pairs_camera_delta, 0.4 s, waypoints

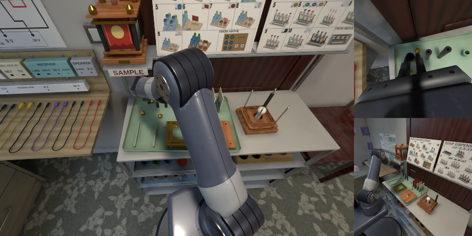R -158 -129 822, -8 -3 100, 99 -10 8, 17. Base. Camera 691, 0 -62 -78

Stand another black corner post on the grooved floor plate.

position x=+109 y=+14 z=-109 rotation rx=-0.1 ry=-2.2 rz=-2.7 grip=-17 | base forward=+0 left=+0 turn_left=+0.0
